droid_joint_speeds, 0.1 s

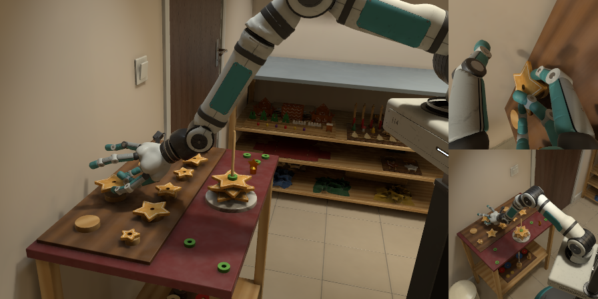R joints 18 64 88 -8 -29 -140, 798 -223 65, 82 -19 -54, -29 67 -68, 76, tips 0 -93 146, 34 -13 149, -6 -8 130, -22 28 149, -86 -28 147. Torso joints 793. Base. Camera 684 790 566, -14 -91 -38, -99 14 4

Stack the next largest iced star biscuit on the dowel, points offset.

[0.00, 0.00, 0.00, 0.00, 0.00, 0.00, 0.61, 0.000, 0.000, 0.000, 0.000, 0.000, 0.000, 0.000, 0.000, 0.000, 0.000, 0.000, 0.000, 0.000, 0.000, 0.000, 0.000, 0.000, 0.000, 0.00]
